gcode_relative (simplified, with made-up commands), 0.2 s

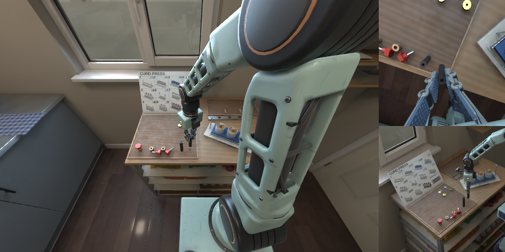R 386 133 1022, 1 -1 -100, 59 -81 1, 17. Base. Camera -2 136 1561, 65 0 -76, 1 -100 0

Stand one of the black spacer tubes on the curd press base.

G91 G1 X2.5 Y-21.0 Z35.3 A0.0 B0.0 C0.0 S9.3
